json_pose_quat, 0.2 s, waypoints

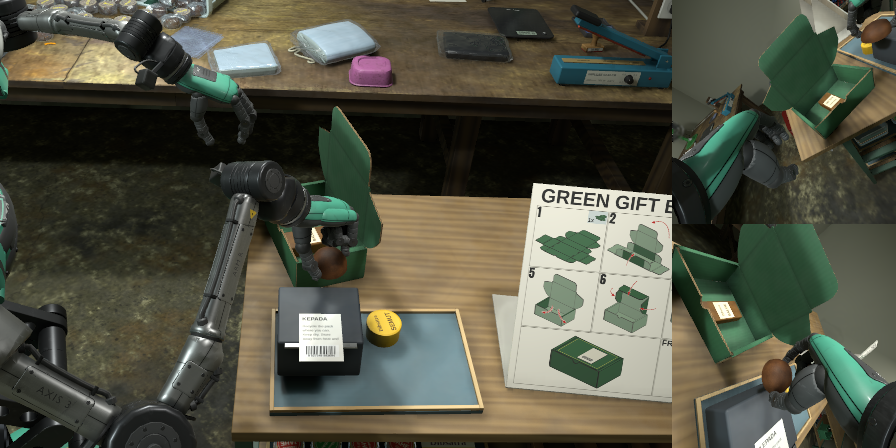R 564 -105 942, 18 -19 -96, 88 48 7, 31, tips 14 15 124, 15 77 125, 6 45 63, -10 43 56, -22 42 51. L 476 215 971, 13 -3 -99, -96 25 -13, 40, tips 15 -19 124, 21 -74 125, 4 -74 125, -12 -74 121, -28 -76 109. Base. Camera 288 -811 1639, 28 72 -64, 94 -32 6
{"right": {"position": [0.564, -0.105, 0.942], "rotation": [0.129, 0.510, 0.850, -0.035], "gripper": 0.031, "thumb": [0.014, 0.015, 0.124], "index": [0.015, 0.077, 0.125], "middle": [0.006, 0.045, 0.063], "ring": [-0.010, 0.043, 0.056], "little": [-0.022, 0.042, 0.051]}, "left": {"position": [0.476, 0.215, 0.971], "rotation": [0.043, -0.610, 0.789, -0.051], "gripper": 0.040, "thumb": [0.015, -0.019, 0.124], "index": [0.021, -0.074, 0.125], "middle": [0.004, -0.074, 0.125], "ring": [-0.012, -0.074, 0.121], "little": [-0.028, -0.076, 0.109]}, "base": [0.000, 0.000, 0.000]}

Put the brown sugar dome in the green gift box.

{"right": {"position": [0.574, -0.042, 0.932], "rotation": [0.130, 0.516, 0.846, -0.027], "gripper": 0.016, "thumb": [0.015, 0.031, 0.122], "index": [0.016, 0.063, 0.123], "middle": [0.006, 0.045, 0.062], "little": [-0.021, 0.042, 0.051]}, "left": {"gripper": 0.041, "middle": [0.004, -0.075, 0.125], "ring": [-0.013, -0.074, 0.121]}}
